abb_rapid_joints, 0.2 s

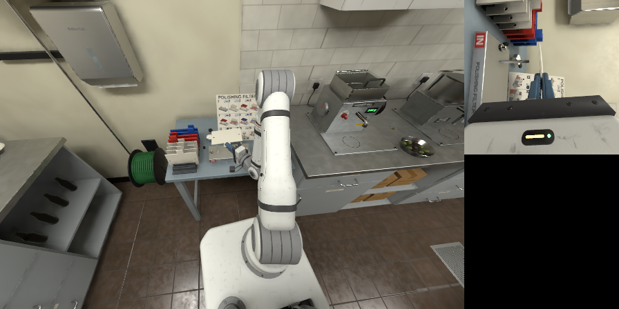R joints 14 48 141 -40 -92 81, 554 23 1012, 90 44 -8, 5 8 100, 3. Torso joints 594. Base. Camera -1 131 1620, 62 -15 -77, -23 -97 0
MoveAbsJ [14.2,48.2,140.7,-40.1,-92.2,81.1], vmax, fine, tool0;
g_MoveTo 3.0;
Set_torso [593.7];
Set_base [0.0,0.0,0.0];

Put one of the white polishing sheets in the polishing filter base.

MoveAbsJ [17.1,54.7,137.5,-44.6,-98.3,81.2], vmax, fine, tool0;
g_MoveTo 0.3;
